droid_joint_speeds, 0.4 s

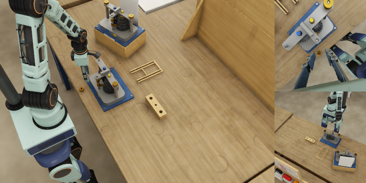R joints -52 17 -12 137 7 27 60, 276 204 163, 0 -1 -100, -44 -90 1, 42. Torso joints 451. Base. Camera 46 -723 1301, 29 50 -81, 87 -50 0

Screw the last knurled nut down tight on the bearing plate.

[0.15, 0.56, 0.48, -0.02, -0.28, -0.55, -1.04, 0.69, 0.000, 0.000, 0.000, 0.000]
